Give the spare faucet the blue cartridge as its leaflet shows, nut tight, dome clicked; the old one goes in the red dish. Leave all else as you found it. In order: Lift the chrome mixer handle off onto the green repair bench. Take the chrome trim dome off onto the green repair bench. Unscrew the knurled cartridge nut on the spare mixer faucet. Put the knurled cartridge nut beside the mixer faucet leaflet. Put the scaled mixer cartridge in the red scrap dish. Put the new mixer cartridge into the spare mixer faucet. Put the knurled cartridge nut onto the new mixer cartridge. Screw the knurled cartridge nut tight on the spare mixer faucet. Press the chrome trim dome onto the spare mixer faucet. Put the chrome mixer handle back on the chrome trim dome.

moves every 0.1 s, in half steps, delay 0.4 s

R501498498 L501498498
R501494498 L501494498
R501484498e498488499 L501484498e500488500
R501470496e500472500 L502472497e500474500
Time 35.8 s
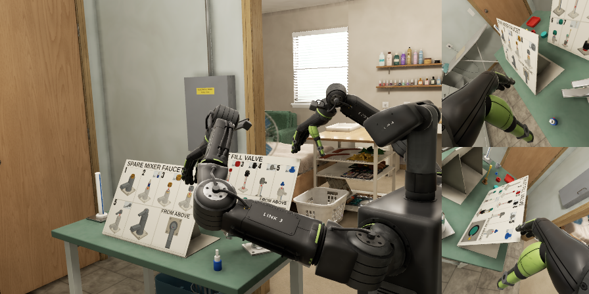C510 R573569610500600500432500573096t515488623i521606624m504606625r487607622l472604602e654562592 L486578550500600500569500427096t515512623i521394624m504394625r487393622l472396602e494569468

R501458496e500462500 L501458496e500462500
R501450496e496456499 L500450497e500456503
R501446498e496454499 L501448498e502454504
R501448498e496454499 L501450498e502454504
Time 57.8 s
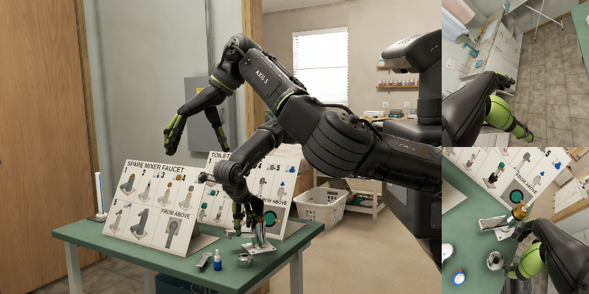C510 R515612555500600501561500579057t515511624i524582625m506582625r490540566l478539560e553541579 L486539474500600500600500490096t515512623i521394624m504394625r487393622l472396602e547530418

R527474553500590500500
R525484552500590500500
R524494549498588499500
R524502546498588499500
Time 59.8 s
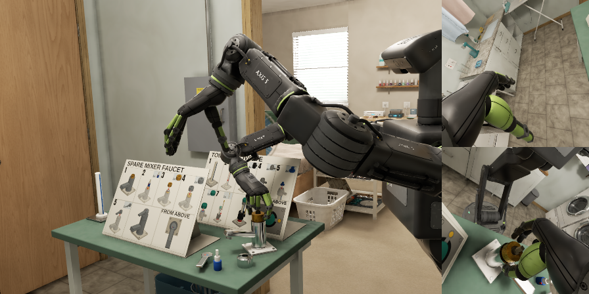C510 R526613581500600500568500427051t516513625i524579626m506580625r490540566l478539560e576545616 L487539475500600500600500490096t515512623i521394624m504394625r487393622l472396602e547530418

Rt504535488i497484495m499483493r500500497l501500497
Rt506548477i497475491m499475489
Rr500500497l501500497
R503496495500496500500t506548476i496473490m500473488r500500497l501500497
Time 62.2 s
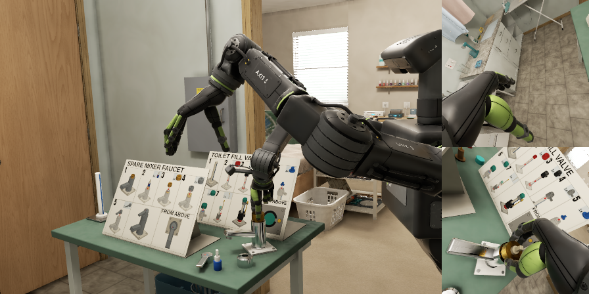C510 R526613580500600500491500600032t515524624i525570626m505570625r490543556l478542551e571534608 L486539475501600500600500490096t515512623i521394624m504394625r487393622l472396602e547530418

R506498495499392502500t504536486
R506498495499400502500t505535486
R506498495499408502500
R503498495500428500500
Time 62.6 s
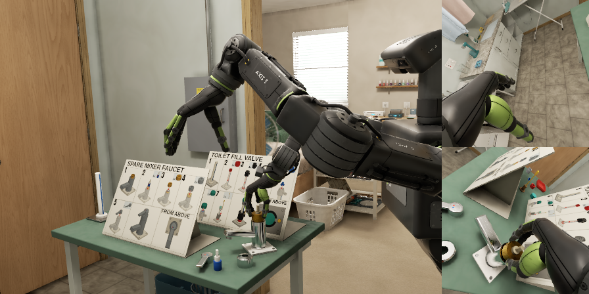C510 R526613580500600500422500563032t512524624i525569626m505571626r490543556l478542551e585537622 L486539475501600500600499490096t515512623i521394624m504394625r487393622l472396602e547530418

R503498495499462502500t507537485m499478491
hold
R503498495498498499500t508539484i496479493
hold
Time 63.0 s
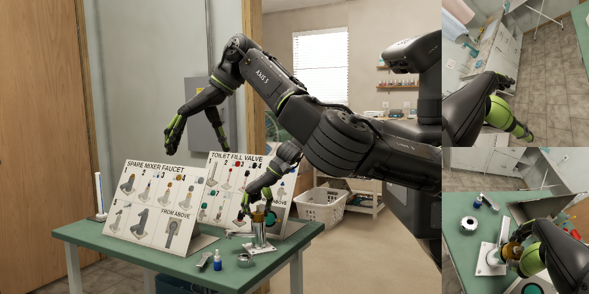C510 R526613580500600501400500493032t512523624i525569625m507571626r490543556l478542551e605543632 L487539475500600500600500490096t515512623i521394624m504394625r487393622l472396602e547530418

hold
hold
Rt505523494i498488497m499487496
R504496498500502500500t500502500i500499500m500499500
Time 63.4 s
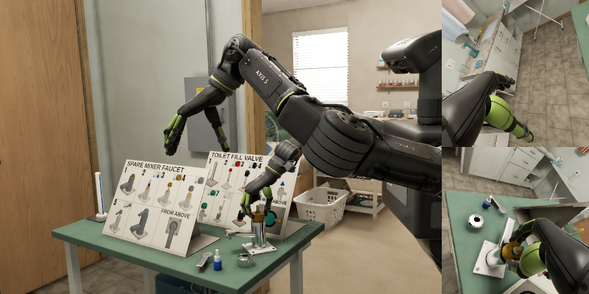C510 R526613580500600500401500488032t512523624i525568625m507571625r490543556l478542551e606543632 L486539475500600500600500490096t515512623i521394624m504394625r487393622l472396602e547530418

R504496498500504500500t500498500i500502500m500502500
R504498498500512500500t500497500i500504500m501504500e494510498
R503498500500546500500t501491500i499508500m500508500r500499502l500499501e480526498
R502498501500580500500t502492500i499509500m500508500r500499504l500498504
R501496498500600500500t502496500i499505500m499503500r500498507l501497504
R500498497500606500500t502501500i499501500m500498500l501499505
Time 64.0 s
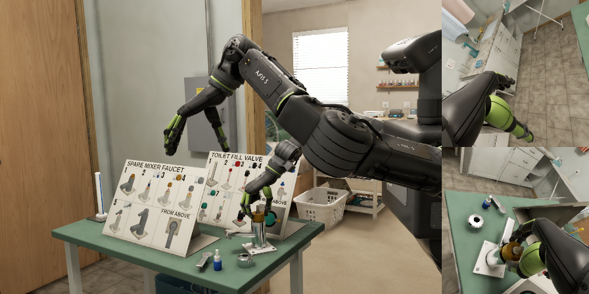C510 R526613580500600500401500489036t512521624i525570626m507573626r490543556l478542551e606543632 L486539475501600500600500490096t515512623i521394624m504394625r487393622l472396602e547530418

R498498496502608501500r500500502
R500498497503610500500r500500502l500500503e401490436
R501496498501610498500r500500502
R503496500501610498500r500499503l500500502e427478434
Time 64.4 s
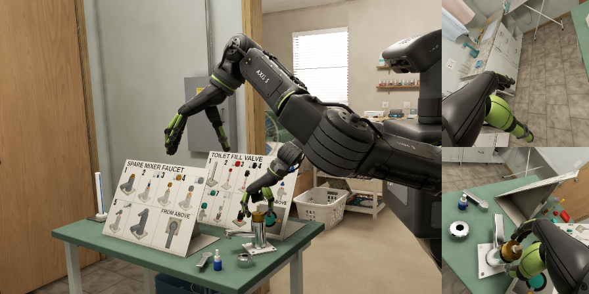C510 R527613581501600499408501539052t513513624i524579626m507581626r490541560l478540554e597546630 L487539475500600500600500490096t515512623i521394624m504394625r487393622l472396602e547530418

R504498498501610498500r500500502e436462431
R503496500503612500500e447462433
R502496501501610498500e459482447
R500496500500610500500
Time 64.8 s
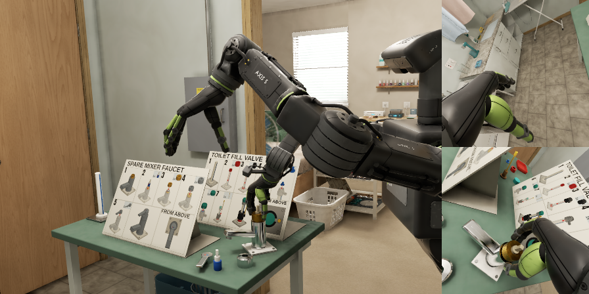C510 R526613580500600499464501593048t515515624i524578626m507578626r490541564l478539558e578545618 L486539475501600500600500490096t515512623i521394624m504394625r487393622l472396602e547530418

R502498501500608500500e478506472
R503498502500610500500
R502496501499610502500e496514499
R503498500500608500500
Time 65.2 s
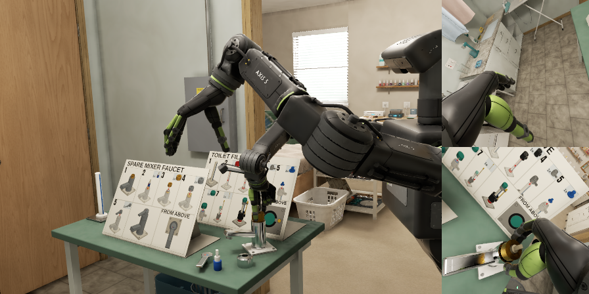C510 R526613580500600500543500590048t515515624i524578626m507578626r490540566l478539559e567539605 L486539475500600500600500490096t515512623i521394624m504394625r487393622l472396602e547530418

R502498501500608500500
R503500502499608502500
R504498501499608502500
R504498501499606502500
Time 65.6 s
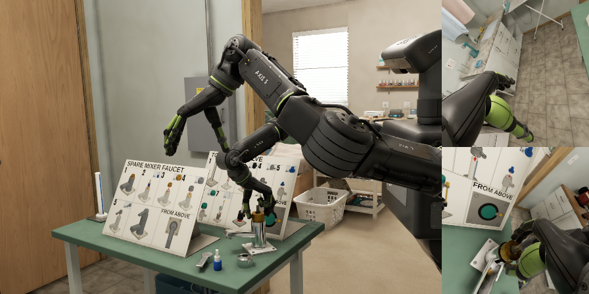C510 R526613580500600500598500520048t515515624i524578626m507578626r490540566l478539559e565542604 L486539475500600500600500490096t515512623i521394624m504394625r487393622l472396602e547530418

R503498500500572500500
R503496500500530500500
hold
R502498497499500502500
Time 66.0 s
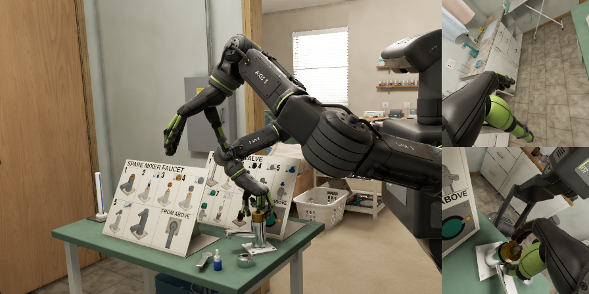C510 R526613580500600500588500452048t515515624i524578626m507578626r490540566l478539559e570544611 L486539475500600500600500490096t515512623i521394624m504394625r487393622l472396602e547530418

hold
R503498500t500504500i500496499m500495499
Rt500512500i500487500m500487500
R503498500500498500500
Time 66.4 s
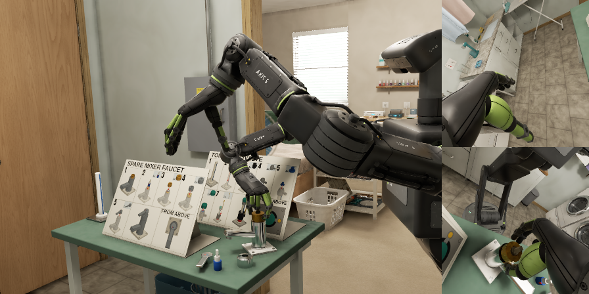C510 R526612580500600500568500427048t515515624i524578626m507578626r490540566l478539559e575545616 L487539475500600500600500490096t515512623i521394624m504394625r487393622l472396602e547530418

Rt500503500i500495500m499495500
Rt502515497i499494498m499493497r500500499
R501500498500498500500t504534488i498485495m499484492r500500497l501500498
Rt506549477i497477491m499476488
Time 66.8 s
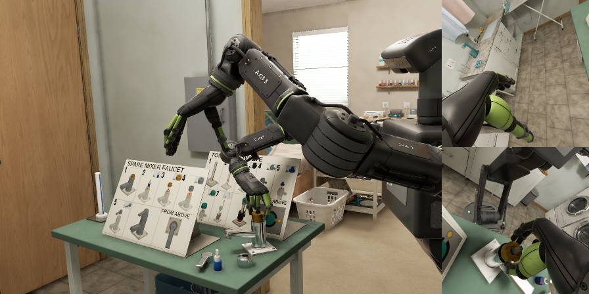C510 R526613580500600500568500427039t515519624i524573625m507572625r490540566l478539559e576545616 L486539475500600500600500490096t515512623i521394624m504394625r487393622l472396602e547530418

R501498498500494500500t506549476i497476491m499476488r500500497l501501497
R504498498500486500500t506548476i497474490m499474488r500500497
R504500498500454500500l501500498
R504500498500418500500t505546478i496475491m499476489r500500497l500500498
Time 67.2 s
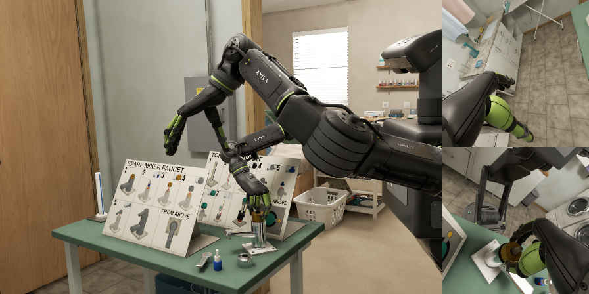C510 R526613580500600500569500427034t515521624i524570625m506570626r490540565l478539559e575545616 L486539475500600500600500490096t515512623i521394624m504394625r487393622l472396602e547530418

R504500498503396500500t504543481i495478493m499477491l500500498
R502500497503392500500t503539484i496480494m499480492r500501497l500500498e461490451
R502500497501390498500t501535487i497482495m500482493l500501498
R503500500500390500500t500533488i497483495m500483493r500501498l500501498
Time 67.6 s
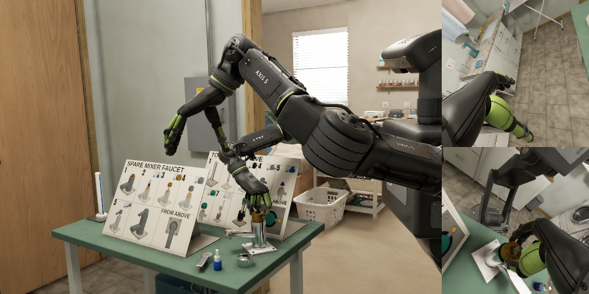C510 R526612580500600499579500439031t516523624i526569625m507569625r490540561l479540556e573545613 L486539475500600500600500490096t515512623i521394624m504394625r487393622l472396602e547530418

R501500498500390500500t500531489i497484495m500484494e491476481
R502500497500390500500t499530490m500484494r499501499l500501499
R502500497500390500500t499532489i498483495l500501499
R502500497500390500500t500536486i497480494m500481492r500501499
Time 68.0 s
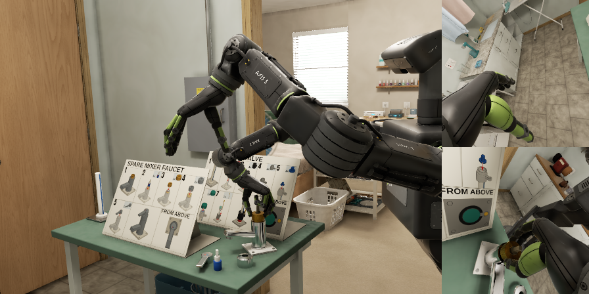C510 R526612580500600500599500512032t517523624i525570625m506569625r490541558l479540553e566543605 L486539475501600500600500490096t515512623i521394624m504394625r487393622l472396602e547530418

R502500497500390500500t501540483i497478493m500479491r500501499
R502500497500390500500t501541483m499478491
R502500497500390500500t502542482i496477492e543480540
R503500495499392502500t502541482
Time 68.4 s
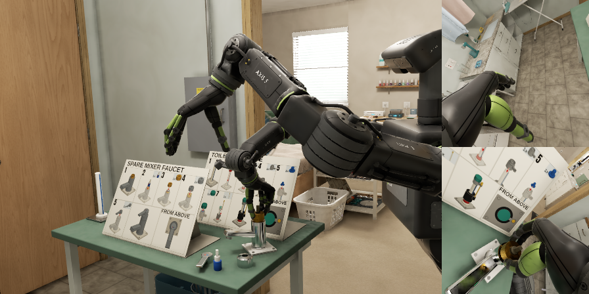C510 R526612580500600500552500585032t516523624i525570625m506569625r490542556l478542551e567537605 L487539475500600500600500490096t515512623i521394624m504394625r487393622l472396602e547530418

R505500493499390502500e567514564
R505500493500390500500e581534573
R505500496500392500500e593544572
R505500496498392499500t503540484i498478493
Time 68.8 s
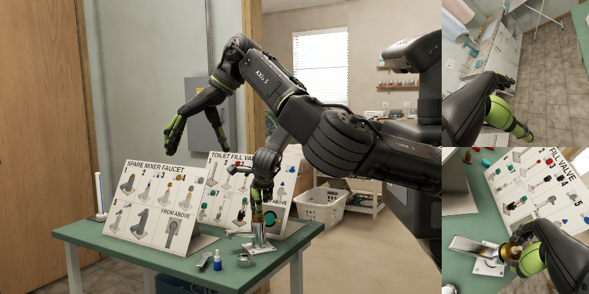C510 R526612581500600500475500597032t515523624i524569625m505569625r490543556l478542551e576533613 L486539475501600500600500490096t515512623i521394624m504394625r487393622l472396602e547530418

R505500496499396502500
R505500496499406502500t502538485i498480493m501479491
R505500496497424500500t502536486i497481494m501480492
R505500496497458500500t502535487i497482494m501481492
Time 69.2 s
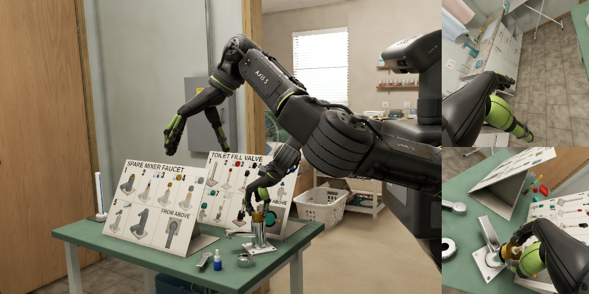C510 R526612581500600501413500549032t514523624i523570625m504569625r490543556l478542551e595541628 L487539475500600500600500490096t515512623i521394624m504394625r487393622l472396602e547530418

Rt503534488i497482495m500481493
R503500495500498500500
Ri498483495
hold
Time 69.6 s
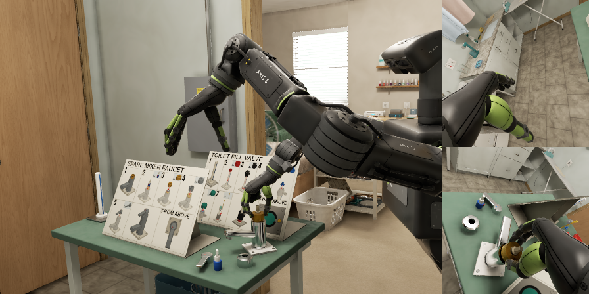C510 R526612580500600500400500490032t513523624i524569625m505569625r490543556l478542551e607544633 L487539475500600500600500490096t515512623i521394624m504394625r487393622l472396602e547530418

Rt502521494i498490497m501489496
Rt500503500i499498500m500498500
R504500498500504500500t500498500i499502500m500501500
R504500498500506500500t500497500i500504500m500503500
R504500498500520497500t500492500i500507500m500507500r500499501l500499501e488516499
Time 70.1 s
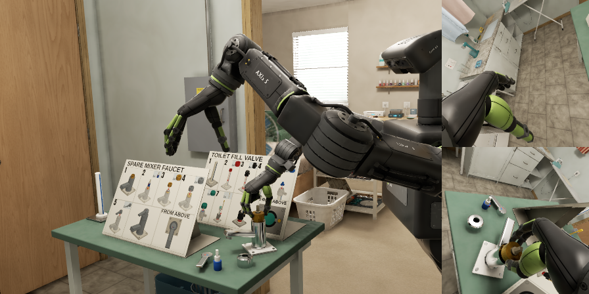C510 R526612580500600500401500488032t513522624i524569625m505570626r490543556l478542551e607544633 L487539475500600500600500490096t515512623i521394624m504394625r487393622l472396602e547530418

R504500498501556498500t502492500i500510500m500509500r500497503l500500503e469526495
R503498500500588500500t502496500i500505500m501507499r500498506l500499504
R500496497500602500500t502501500i500501500m501501499r500499504l501498506
R498496496502608501500r500500503
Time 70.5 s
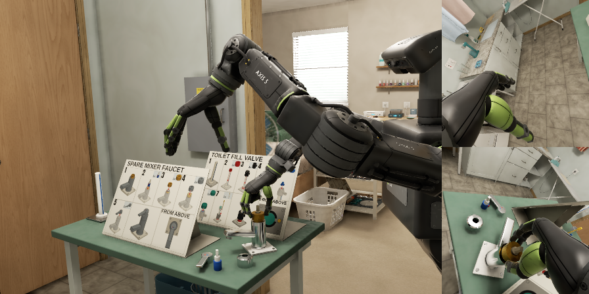C510 R526612580500600500400500495041t513518624i524574626m505574626r490542556l478542551e606546633 L487539475500600500600500490096t515512623i521394624m504394625r487393622l472396602e547530418

R500496497502610501500m500498500r500500502l500500502e397488438
R501496498502612501500r500500502l500500502
R501494498501610498500r500500502e418490436
R503496500501610498500r500500502e427466430
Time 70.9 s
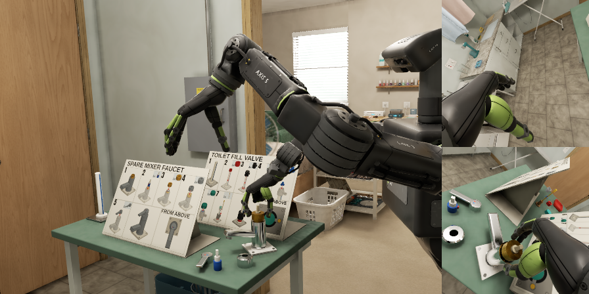C510 R526613580501600499415501552050t515514624i524579626m506580625r490540561l478540556e596547629 L487539475500600500600500490096t515512623i521394624m504394625r487393622l472396602e547529418

R502496501501610498500r500500502e440452432
R500494500503610500500r500500502l501499501e451462437
R500494500501610498500e464486453
R502496501500608500500e474496464
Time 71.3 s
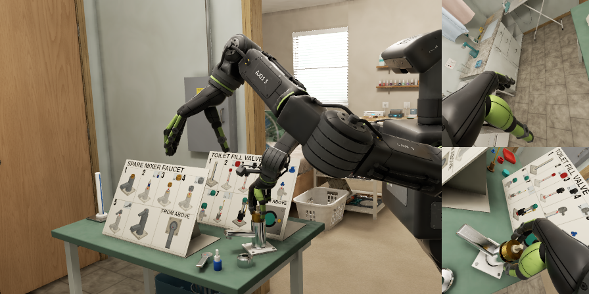C510 R526613580500600499490501599048t515515624i524578626m506578625r490540564l478540559e574543614 L486539475500600500600500490096t515512623i521394624m504394625r487393622l472396602e547530418

R502498501500608500500
R502498501500608500500
R503498500500608500500
R503498502500608500500e509518516
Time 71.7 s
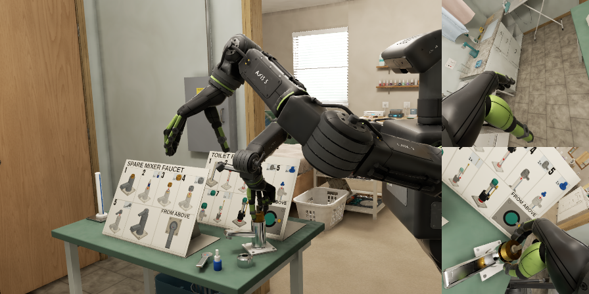C510 R526612580500600500557500582048t515515624i524578626m506578625r490540566l479539560e567539605 L486539474500600500600500490096t515512623i521394624m504394625r487393622l472396602e547530418

R503498502499610502500
R503498500500608503500
R503498500500608500500
R503498500500598500500
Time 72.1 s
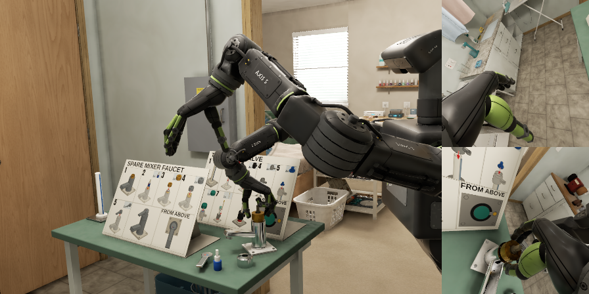C510 R526612580501600500600499505048t515515624i524578626m506578625r490540566l479539560e566543605 L486539475500600500600500490096t515512623i521394624m504394625r487393622l472396602e547530418

R503498500499560502500
R503498500499520502500
hold
hold
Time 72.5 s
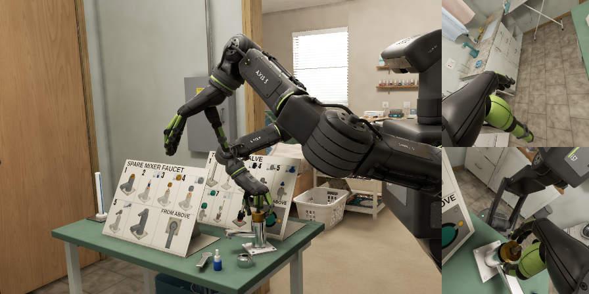C510 R526612580501600500579500439048t515515624i524578626m506578625r490540566l479539560e571545611 L486539475500600500600500490096t515512623i521394624m504394625r487393622l472396602e547530418

hold
hold
hold
R506496499
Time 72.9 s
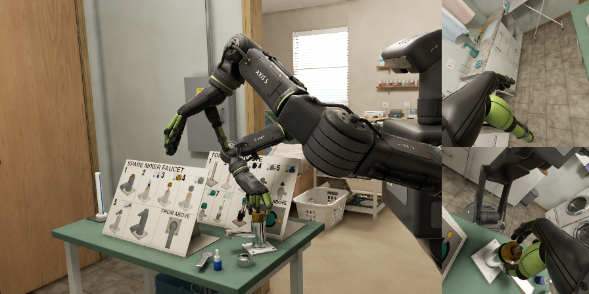C510 R526612580500600500568500426048t515515624i524578626m506578625r490540566l479539560e575545616 L486539475500600500600500490096t515512623i521394624m504394625r487393622l472396602e547530418

hold
hold
Rt500501500i500498500m500499500
Rt500512500i500488500m500488500
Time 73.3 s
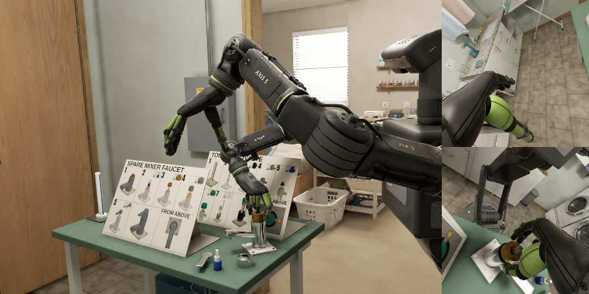C510 R526612580500600500568500427048t515515624i524578626m506578625r490540566l479539560e576545616 L486539475500600500600500490096t515512623i521394624m504394625r487393622l472396602e547530418

R501498498500498500500i500488500
Rt500511500i500494500m500489500
R504498498500498500500t500509498i499495499m500496499l500500499
Rt502528491i498485496m500488495r500501498l500500498
R503500500500498500500t505545480i497477492m499480490r500500497l501500497
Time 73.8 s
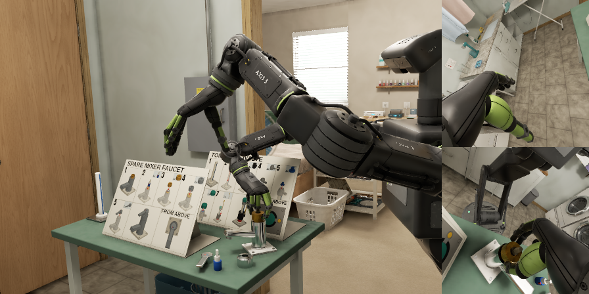C510 R526612580500600500568500427035t515520625i524570626m506571626r490540566l479539560e576545616 L486539475500600500600500490096t515512623i521394624m504394625r487393622l472396602e547530418

R501498498500492500500t506550476i497474490m499477489r500500497
R504498498500480500500t506550475i496472489m499475488r500500497l501501497
R504498498500448500500t505549476m500476489r500500497
R502498497500412500500t505546478i496474490m501478490r500500497l500500498
R503498495500394500500t503542482i498477492m503481492r500500497l500500498
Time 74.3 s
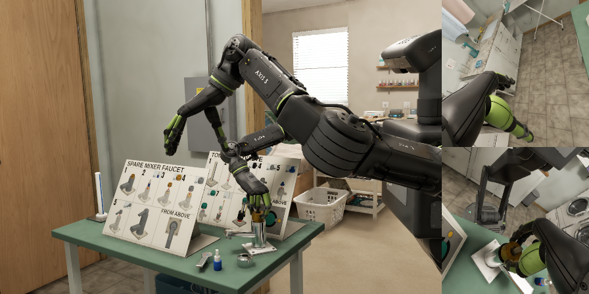C510 R526612580500600500569500428032t515522624i524569626m506569625r490540564l479539558e576545616 L486539475500600500600500490096t515512623i521394624m504394625r487393622l472396602e547530418

R502498497501390498500t502538485i499479493m502483493l500500498
R502498497501392498500t500534488i498481494m501485494r500501497l500501498
R504498498500390500500t500531490i497483495m500486495l500501498e484480474
R504498498500390500500t500528491i497484495m500487495
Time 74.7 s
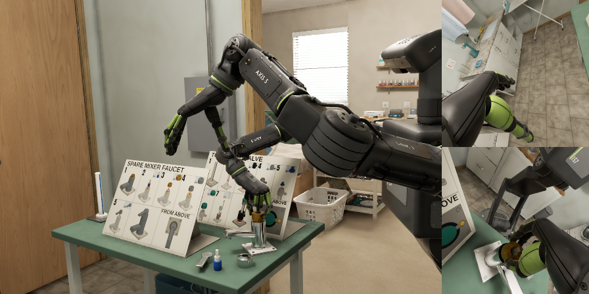C510 R526612580500600500590500457031t516522625i523569626m504568625r490540561l479540555e570545611 L487539475500600500600500490096t515512623i521394624m504394625r487393622l472396602e547530418

R502498497500390500500t499527492i498485496m500488496r499501499l500501499
R502498497500390500500l500501499
R503498495500390500500t500533488i497481494m499485494r500501499e517476514
R503500495500390500500t501536487i496480494m499483493r500502499
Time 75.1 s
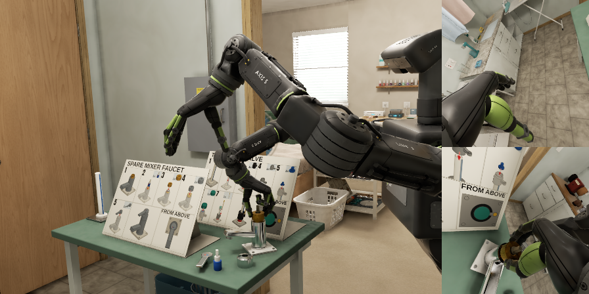C510 R526612580500600500589500545032t516522625i524569626m506569625r490541557l479540552e565541604 L486539475500600500600500490096t515512623i521394624m504394625r487393622l472396602e547530418

R503498495500392500500t502538485i496478493m500481492
R505498493500390500500t502540484i496477492m500480492e545482541
R505500493500390500500
R505500493500390500500t503540484m499480491e571516566
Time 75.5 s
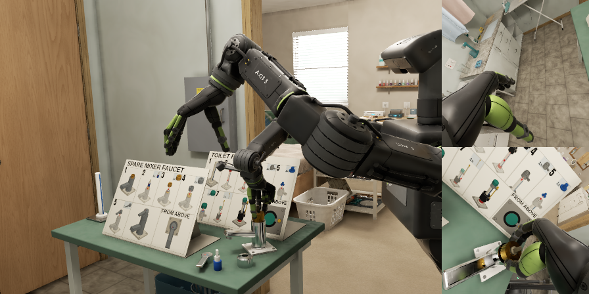C510 R526612581500600500539500592032t516522624i525569626m506569626r490542557l478541551e568538606 L486539475501600500600500490096t515512623i521394624m504394625r487393622l472396602e547530418

R506500495498390499500t503539484e584530571
R506500495498390499500t504537486i497478493m500480492e598542573
R506500495499392502500
R506500495499400502500
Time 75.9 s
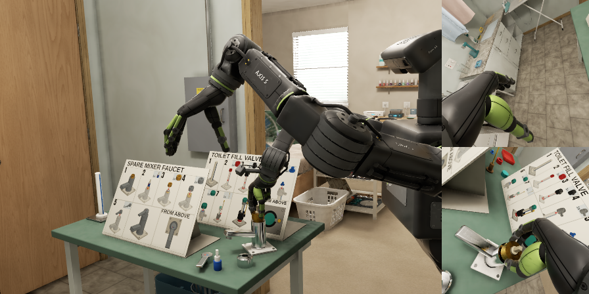C510 R526612581500600500461500592032t515523624i525569626m506570626r490543556l478541551e577534615 L486539475501600500600500490096t515512623i521394624m504394625r487393622l472396602e547530418

R506500495499406502500t504536487i496479493m500481492
R506500495499430502500t504535487
R506498495499466502500t504534488m500481493
Rt505534488
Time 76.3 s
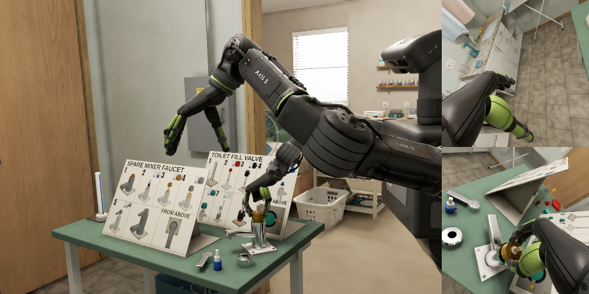C510 R526612581500600500404500528032t514523624i525569626m506570626r490543556l478541551e601543631 L487539475500600500600500490096t515512623i521394624m504394625r487393622l472396602e547530418

R505500496
hold
Rt503518496i498490498m499490497
R505498496498502499500t499500500i500499500m500499500
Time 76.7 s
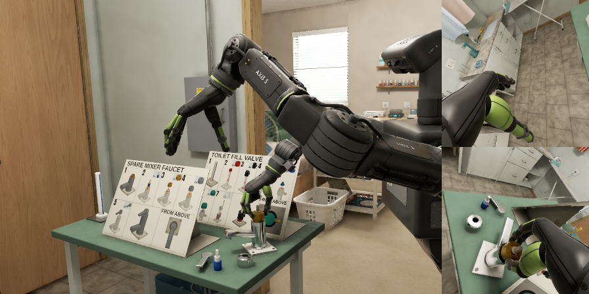C510 R526612581500600501401500488032t513523624i525569626m506570626r490543556l478541551e607544633 L486539475500600500600500490096t515512623i521394624m504394625r487393622l472396602e547530418

R505498496498504499500t500498500i500502500m500502500
R505498496500506500500t500496500i500504500m501504500e496508499
R505500496501526498500t501491499i499509499m500509499r500499502l500499501e483514496
R504500498500560497500t502493500i499509499m500508499r500500504l501497503
R501498498500586500500t502497500i499505499m500504499r500499504l501498505
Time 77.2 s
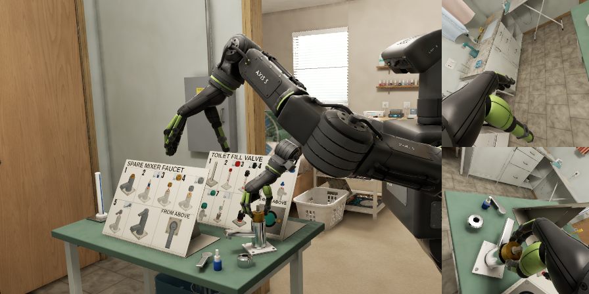C510 R526612580500600500401500489035t512521624i525570626m506572626r490543556l478541551e607545633 L486539475500600500600500490096t515512623i521394624m504394625r487393622l472396602e547530418

R500496497502602501500i499500500m500499500r500497504
R498496496500608500500t501502500i500498500m500497500r500497504l500500502
R500496497500610500500r500499504l500500504
R501498498503610500500r500501503e407494438
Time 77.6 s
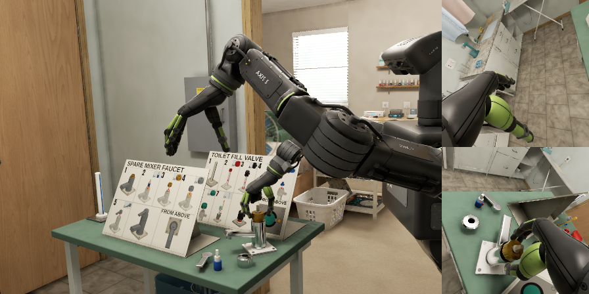C510 R527613580501600500401501510050t513514624i524578625m507580625r490543558l478540552e604546632 L487539475500600500600500490096t515512623i521394624m504394625r487393622l472396602e547530418

R503498500503610500500r500500502l500500502e417494434
R501496498501608498500r500500502l500500501e431478435
R501498498501608498500e442464433
R501496498500610500500e454470441
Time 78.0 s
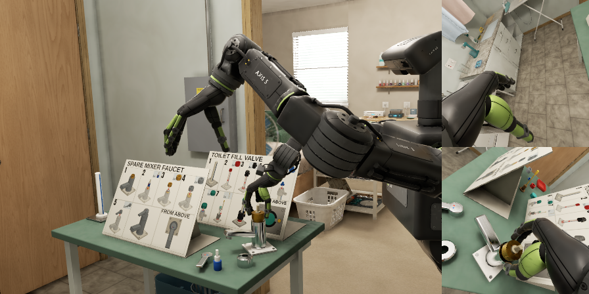C510 R526612580500600499436501577048t515515624i524578625m507578625r490540563l478539557e585544623 L486539475500600500600500490096t515512623i521394624m504394625r487393622l472396602e547530418

R503496500500610500500e466486454
R502496501500610500500
R502496501500610500500
R502498501500608500500
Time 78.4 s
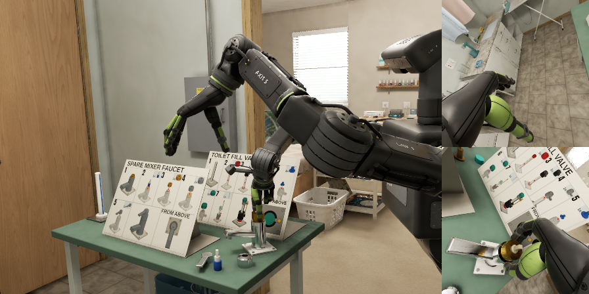C510 R526613580500600500512500599048t515516624i524578625m507578625r490540566l478539559e570540610 L486539475500600500600500490096t515512623i521394624m504394625r487393622l472396602e547530418

R502498501500608500500e499520504
R503500502500608500500
R504498501499610502500
R504500501499608502500
